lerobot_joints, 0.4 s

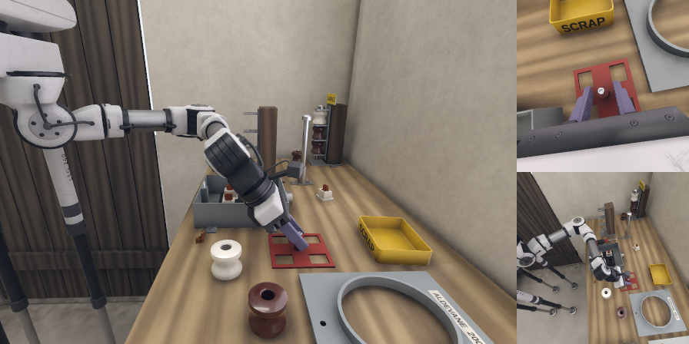R joints -37 87 93 114 132 81 -81, 802 -150 32, 63 1 -78, 1 -100 -1, 36. Torso joints 610. Base. Camera 706 -598 330, 2 94 -33, 100 -2 1
{"j1.pos": -37.4, "j2.pos": 87.1, "j3.pos": 93.4, "j4.pos": 114.3, "j5.pos": 132.5, "j6.pos": 81.1, "j7.pos": -81.0, "grip.pos": 33, "t1.pos": 610.2, "forward.pos": 0.0, "left.pos": 0.0, "turn_left.pos": 0.0}

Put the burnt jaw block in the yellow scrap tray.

{"j1.pos": -37.4, "j2.pos": 90.5, "j3.pos": 89.8, "j4.pos": 114.4, "j5.pos": 127.7, "j6.pos": 82.4, "j7.pos": -79.9, "grip.pos": 33, "t1.pos": 610.0, "forward.pos": 0.0, "left.pos": 0.0, "turn_left.pos": 0.0}
